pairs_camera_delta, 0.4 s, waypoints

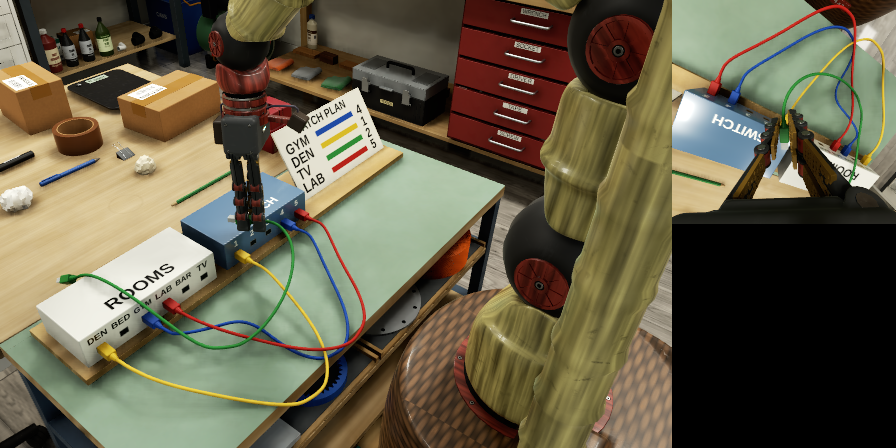R -134 -12 941, -1 87 49, -11 48 -87, 13. Base. Camera 670, 0 -80 -60

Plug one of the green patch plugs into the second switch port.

position x=+55 y=+26 z=+33 rotation rx=+7.6 ry=-6.0 rz=-2.9 grip=-13 | base forward=+0 left=+0 turn_left=+0.0
